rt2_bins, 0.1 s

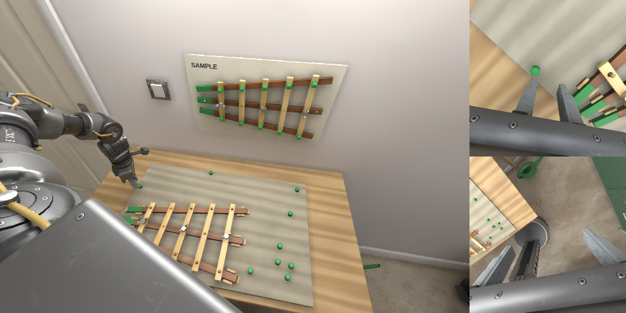R 453 -358 539, 0 0 -100, 0 -100 0, 110. L 330 667 82, 0 -1 -100, -55 -83 1, 31. Base. Head 33 47. Camera 117 43 782, 58 37 -73, 54 -84 0

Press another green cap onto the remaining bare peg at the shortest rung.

0 128 128 128 128 128 128 0 131 131 124 129 129 130 183 128 128 128 128 128
